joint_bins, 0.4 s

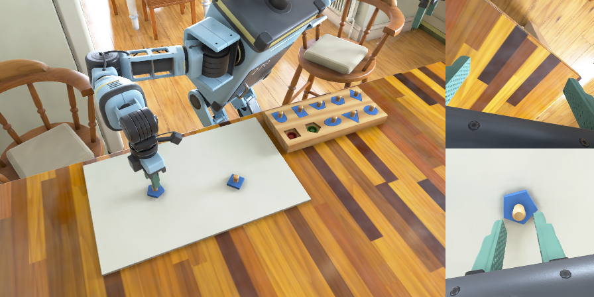R joints 109 124 -75 111 -83 96 -91, 201 -638 71, 0 0 -100, 98 -19 0, 33. L joints 154 62 -97 93 109 -114 34, 463 401 245, 0 0 -100, 0 100 0, 110. Torso joints 393. Base. Camera 748 -935 853, -46 49 -74, 73 68 0

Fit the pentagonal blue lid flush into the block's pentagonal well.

132 128 120 130 125 125 130 77 128 128 128 128 128 128 128 255 129 128 128 128
